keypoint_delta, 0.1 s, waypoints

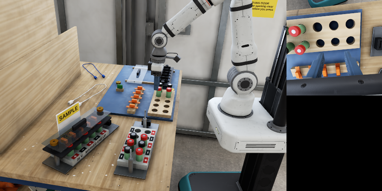R 78 533 1113, 0 100 0, -18 0 -98, 42. Camera 667, 1 47 88, 100 -2 0

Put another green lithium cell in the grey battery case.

R515510584501500502499500502
